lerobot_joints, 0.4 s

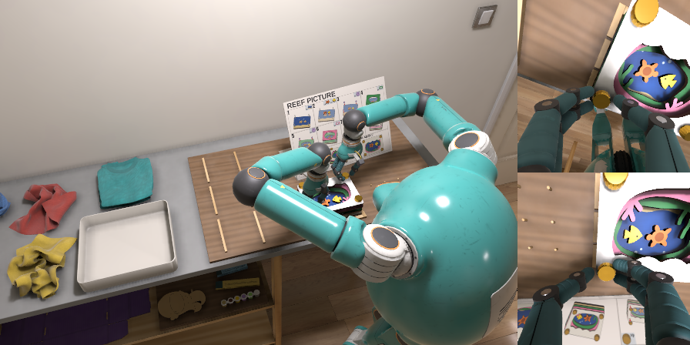R joints 73 58 -55 122 84 -97 10, 380 -156 100, -2 1 -100, 39 92 0, 25, tips 0 -22 145, 12 21 146, -12 21 146. L joints 109 45 -93 116 -85 71 -7, 366 41 101, 0 0 -100, -16 -99 0, 26, tips 0 22 145, 12 -21 147, -12 -22 146. Torso joints 468. Base. Camera -181 785 1174, 52 -48 -71, -70 -71 -4
{"right_j1.pos": 73.1, "right_j2.pos": 57.8, "right_j3.pos": -55.1, "right_j4.pos": 122.0, "right_j5.pos": 84.1, "right_j6.pos": -97.1, "right_j7.pos": 10.1, "right_grip.pos": 20, "right_thumb_x.pos": 0.0, "right_thumb_y.pos": -21.7, "right_thumb_z.pos": 145.3, "right_index_x.pos": 11.5, "right_index_y.pos": 20.8, "right_index_z.pos": 146.2, "right_middle_x.pos": -11.5, "right_middle_y.pos": 21.0, "right_middle_z.pos": 146.1, "left_j1.pos": 108.7, "left_j2.pos": 44.7, "left_j3.pos": -92.6, "left_j4.pos": 116.5, "left_j5.pos": -85.1, "left_j6.pos": 70.9, "left_j7.pos": -6.7, "left_grip.pos": 21, "left_thumb_x.pos": 0.0, "left_thumb_y.pos": 22.1, "left_thumb_z.pos": 145.5, "left_index_x.pos": 11.5, "left_index_y.pos": -21.2, "left_index_z.pos": 146.8, "left_middle_x.pos": -11.5, "left_middle_y.pos": -21.6, "left_middle_z.pos": 146.3, "t1.pos": 468.0, "forward.pos": 0.0, "left.pos": 0.0, "turn_left.pos": 0.0}

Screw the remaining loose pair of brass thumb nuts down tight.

{"right_j1.pos": 74.3, "right_j2.pos": 58.2, "right_j3.pos": -57.0, "right_j4.pos": 121.3, "right_j5.pos": 84.4, "right_j6.pos": -95.9, "right_j7.pos": -45.3, "right_grip.pos": 21, "right_thumb_x.pos": 0.0, "right_thumb_y.pos": -22.2, "right_thumb_z.pos": 145.3, "right_index_x.pos": 11.5, "right_index_y.pos": 20.9, "right_index_z.pos": 146.2, "right_middle_x.pos": -11.5, "right_middle_y.pos": 20.7, "right_middle_z.pos": 146.1, "left_j1.pos": 109.6, "left_j2.pos": 44.5, "left_j3.pos": -94.2, "left_j4.pos": 115.8, "left_j5.pos": -84.2, "left_j6.pos": 69.8, "left_j7.pos": 47.4, "left_grip.pos": 21, "left_thumb_x.pos": 0.0, "left_thumb_y.pos": 22.2, "left_thumb_z.pos": 145.5, "left_index_x.pos": 11.5, "left_index_y.pos": -20.5, "left_index_z.pos": 146.6, "left_middle_x.pos": -11.5, "left_middle_y.pos": -21.7, "left_middle_z.pos": 146.3, "t1.pos": 469.1, "forward.pos": -0.1, "left.pos": 0.0, "turn_left.pos": 0.0}
